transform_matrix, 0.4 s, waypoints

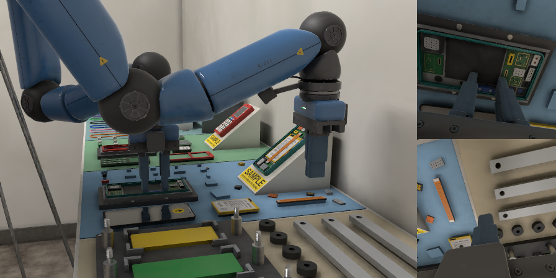R 569 -199 89, 0 0 -100, 0 -100 0, 0. L 315 -15 23, 0 0 -100, 100 2 0, 29. Base. Camera 224 -891 314, 22 95 -22, 97 -23 0
right matrix: 1.000 0.000 -0.002 0.569 0.000 -1.000 -0.001 -0.199 -0.002 0.001 -1.000 0.089; gripper: 0.000
left matrix: -0.021 1.000 0.002 0.315 1.000 0.021 -0.004 -0.015 -0.004 0.002 -1.000 0.023; gripper: 0.029
base: 0.000 0.000 0.000

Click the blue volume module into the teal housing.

left matrix: -0.021 1.000 0.003 0.315 1.000 0.021 -0.004 -0.015 -0.004 0.003 -1.000 0.012; gripper: 0.000
